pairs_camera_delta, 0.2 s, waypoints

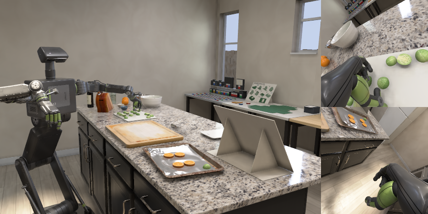R -555 102 1454, 0 98 18, 83 10 -54, 30, tips 15 15 125, 15 78 125, 7 44 74, -9 41 66, -21 39 60. L -205 36 2497, 0 98 18, -48 15 -86, 29, tips 16 -17 107, 16 -78 107, 6 -43 74, -9 -40 66, -21 -39 59. Base. Camera 534, 0 -98 -18

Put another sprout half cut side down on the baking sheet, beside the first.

R: position x=+0 y=+0 z=+0 grip=-1 thumb thumb_x=+0 thumb_y=+0 thumb_z=+0 index index_x=+0 index_y=+0 index_z=+0 middle middle_x=+0 middle_y=+0 middle_z=-1 ring ring_x=+0 ring_y=+0 ring_z=+0 little little_x=+0 little_y=+0 little_z=-1 | L: position x=+2 y=+17 z=-1 grip=-1 thumb thumb_x=+0 thumb_y=+0 thumb_z=+0 index index_x=+0 index_y=+0 index_z=+0 middle middle_x=+0 middle_y=+0 middle_z=+0 little little_x=-1 little_y=+0 little_z=+0 | base forward=+0 left=+0 turn_left=+0.0
